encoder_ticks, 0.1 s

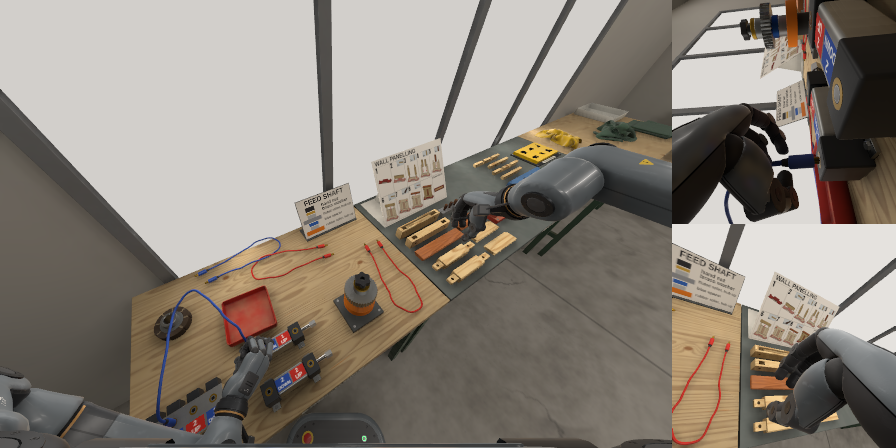R joints 14 102 -14 117 -100 52 -145, 502 -308 351, 0 0 -100, 100 0 0, 27, tips 17 25 124, 25 68 124, 6 69 125, -15 69 121. L joints 24 63 -113 109 -70 -90 82, 319 229 86, 74 48 -48, -65 69 -31, 9, tips 17 -29 108, 26 -65 109, 6 -43 75, -13 -40 66. Torso joints 791. Base. Camera 131 0 748, 70 0 -71, 0 -100 0
2211,3207,1885,3375,909,2645,402,27,17,25,124,25,68,124,6,69,125,-15,69,121,2323,2768,761,3285,1251,1023,2986,9,17,-29,108,26,-65,109,6,-43,75,-13,-40,66,791,0,0,2048

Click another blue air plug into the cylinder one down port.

2211,3206,1884,3375,909,2645,402,27,17,25,123,25,69,124,6,69,125,-15,69,121,2323,2768,761,3285,1251,1024,2986,9,17,-28,108,26,-63,108,6,-44,76,-13,-41,66,791,0,0,2048
